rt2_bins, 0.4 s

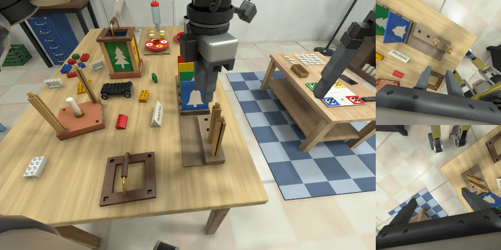R 365 -171 1111, 0 0 -100, 0 100 0, 110. L 408 72 1041, 0 0 -100, -81 -59 0, 36. Base. Head 16 48. Camera 116 22 1258, 64 18 -74, 28 -96 0

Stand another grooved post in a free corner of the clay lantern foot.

0 128 128 128 128 128 128 0 131 93 104 128 128 83 172 128 128 128 128 128
